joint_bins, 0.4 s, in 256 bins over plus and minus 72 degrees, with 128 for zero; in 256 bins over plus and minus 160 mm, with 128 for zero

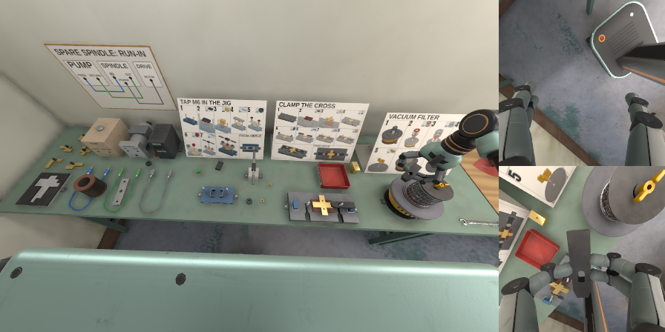R joints 10 66 89 66 -100 140, 435 -562 1092, -1 1 -100, -78 -63 0, 21, tips 0 -20 129, 12 17 131, -12 17 130. L joints -58 32 123 18 -62 69, 109 329 833, 0 0 -100, -64 -77 0, 126, tips 0 75 145, 12 -74 147, -12 -74 147. Torso joints 861. Base. Camera 121 0 1609, 54 2 -84, 3 -100 0

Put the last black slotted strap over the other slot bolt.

122 126 137 128 129 115 11 128 128 128 128 128 128 128 128 128 128 128 128 128 128 128 255 128 128 128 128 128 128 128 128 128 128 128 128 128
